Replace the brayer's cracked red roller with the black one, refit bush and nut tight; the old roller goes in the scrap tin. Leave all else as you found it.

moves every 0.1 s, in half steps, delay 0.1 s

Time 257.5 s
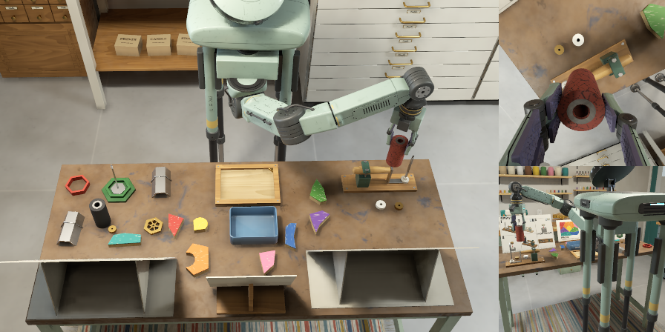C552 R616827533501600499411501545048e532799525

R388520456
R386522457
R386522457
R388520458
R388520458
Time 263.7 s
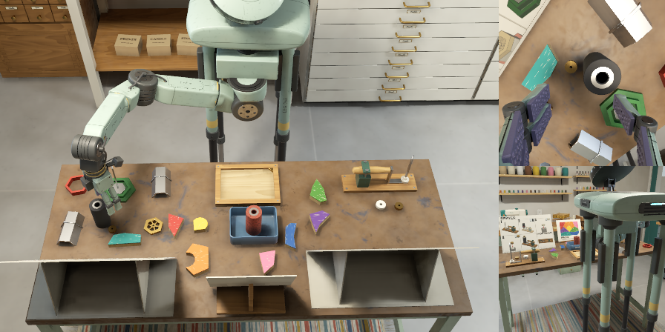C552 R393854496501600500432501573076e417817580

R477500497500502504500
hold
hold
hold
R501510503
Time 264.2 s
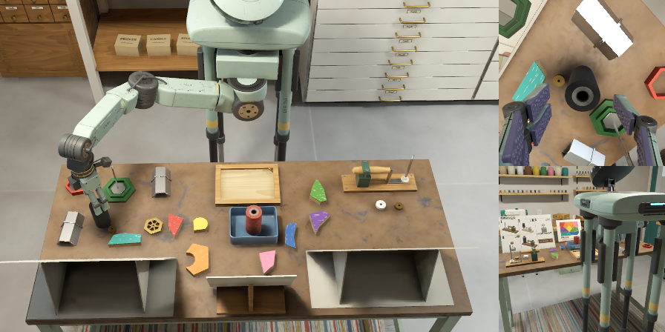C552 R386854496500600500434500575076e417817578

R502522505
R502536505
R504544502
R502540501
R500528500
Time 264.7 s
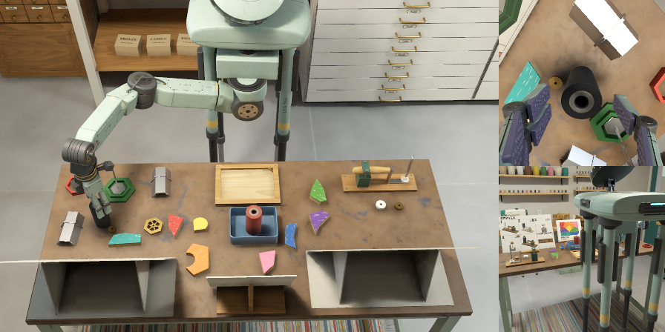C552 R387861497500600500434500575076e416820580

R500516500
hold
hold
R500500500500500500464
hold
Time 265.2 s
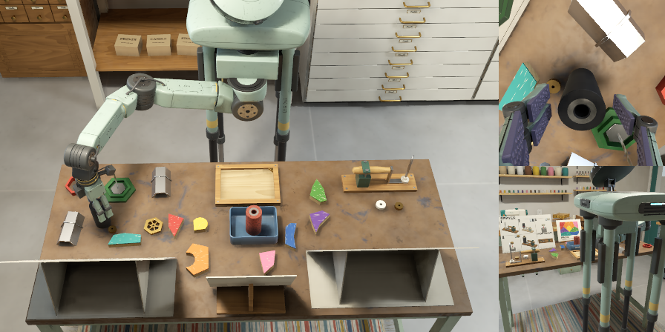C552 R387865497500600500434500575076e415822581

hold
hold
hold
hold
hold
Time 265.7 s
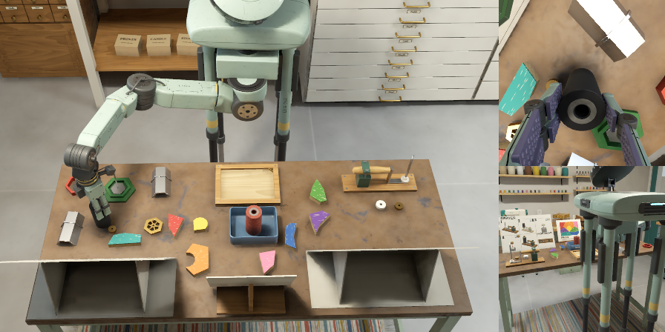C552 R387865497500600500434500575049e415822581

hold
hold
hold
R500484500
R500464500
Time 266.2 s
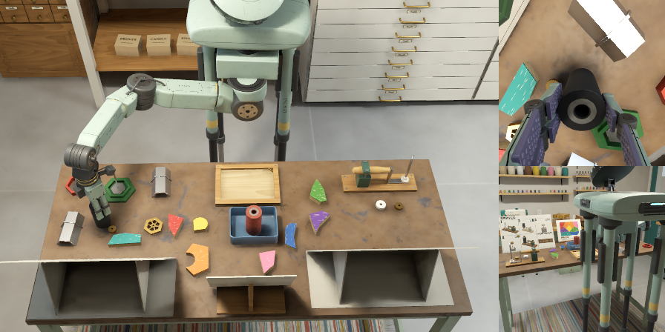C552 R387865497500600500434500575048e415822581

R506436500
R516422502
R546434508500498500500
R578460515500496500500
R601478518500496500500
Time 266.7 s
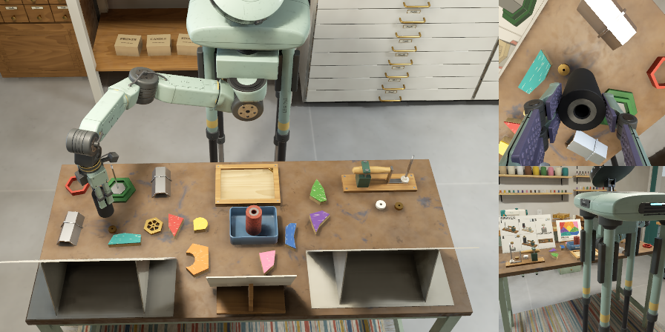C552 R394850498499600500433500574048e417815581

R617484521501496498500
R623486521501494498500
R625486522501494498500
R623488523502496496500e508478516
R623488521502496496500
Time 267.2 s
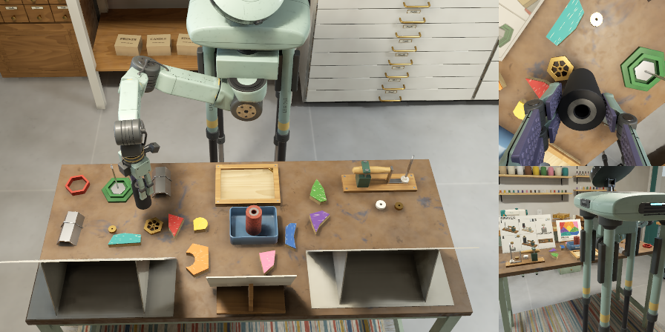C552 R425846504499600500430499571048e418811590

R625486522501494498500e504490495
R625486522e501500483
R622488520501496498500e502498475
R622488520501494498500e508492466
R622488520501494498500e510492456
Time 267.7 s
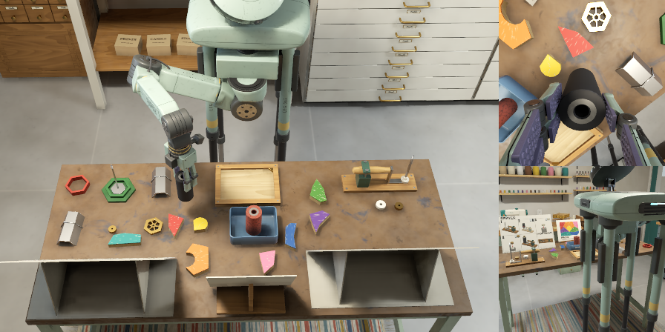C552 R458842510499600500427499568048e419807588

R621486522501496498500e511494446
R623486521501496498500e521480444
R627486523501494498500e526484433
R623486521501494498500e530488424
R625488522501494498500
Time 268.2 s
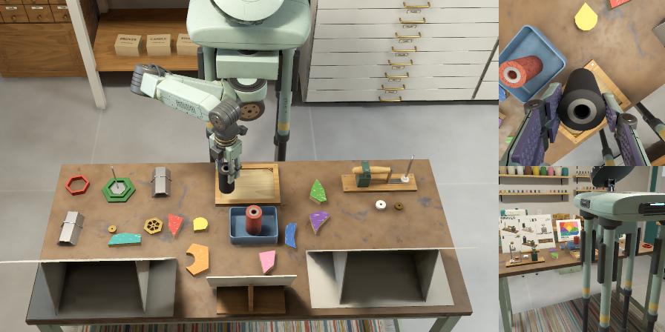C552 R491839516499600500423499564048e424803574

R620488519501496498500e546478420
R622486520499496497500e555498399
R622488520499496497500e566498399
R625488522501494498500e580498397
R623486521501494498500e592496404
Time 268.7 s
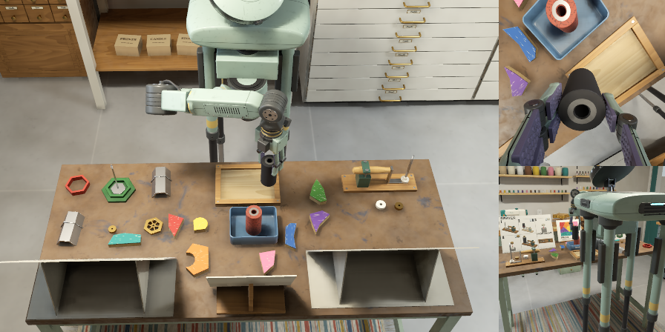C552 R524836521499600500421499561048e438799550

R620486519501496498500e600500410
R623486521501496498500e612506412
R622488520499494497500e615498433
R619488521498494499500e621500444
R623486523498496499500e624492458
